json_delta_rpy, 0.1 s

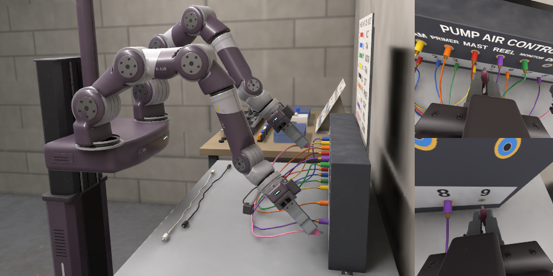R 628 -237 69, 70 -24 -67, 0 -94 34, 13. L 591 62 208, 70 0 -71, 1 -100 0, 12. Base. Camera 666 -1245 510, -27 94 -21, 96 26 -3

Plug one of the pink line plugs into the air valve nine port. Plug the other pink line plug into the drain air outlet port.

{"right": {"position": {"x": 4.9, "y": 0.4, "z": 0.2}, "grip": 0.00}, "left": {"grip": 0.00}}
